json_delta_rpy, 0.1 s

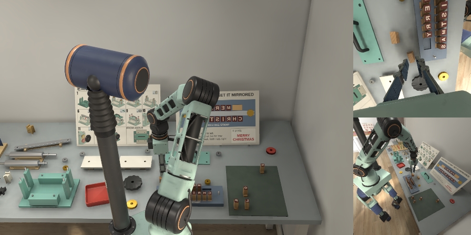R 204 419 881, 0 -1 -100, -42 -91 1, 26. Base. Camera -286 -713 2015, 37 73 -58, 88 -47 -4

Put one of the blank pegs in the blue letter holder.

{"arm": {"position": {"x": 0.8, "y": 0.2, "z": -0.6}}}
